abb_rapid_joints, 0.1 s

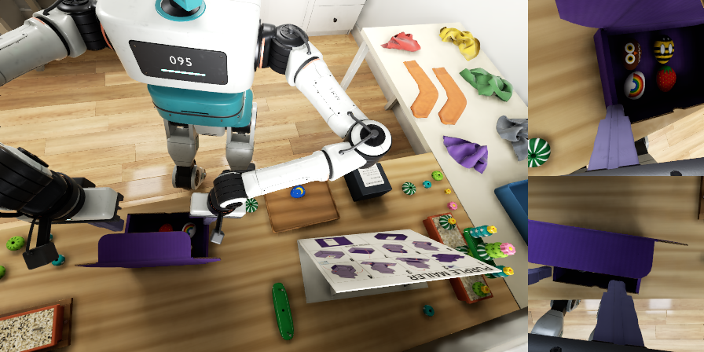R joints 101 26 -82 85 100 -101 55, 489 -103 269, 0 4 -100, 11 -99 -4, 0. L joints 91 37 -100 109 -89 65 -103, 427 65 106, 3 -28 -96, 10 -96 28, 0. Torso joints 316. Base. Camera 589 163 819, -41 8 -91, -5 99 11
T_ROB_R: MoveAbsJ [100.9,25.8,-82.4,85.2,100.2,-101.3,55.2], vmax, fine, tool0;
T_ROB_R: g_MoveTo 0.0;
T_ROB_L: MoveAbsJ [90.9,37.1,-99.6,109.1,-88.7,65.4,-103.0], vmax, fine, tool0;
T_ROB_L: g_MoveTo 0.0;
Set_torso [316.0];
Set_base [0.0,0.0,0.0];

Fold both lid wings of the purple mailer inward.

T_ROB_R: MoveAbsJ [99.7,32.1,-80.7,83.3,100.3,-101.7,47.7], vmax, fine, tool0;
T_ROB_R: g_MoveTo 15.0;
T_ROB_L: MoveAbsJ [92.9,42.9,-97.6,108.4,-84.3,68.8,-109.9], vmax, fine, tool0;
Set_base [-0.2,0.0,0.0];
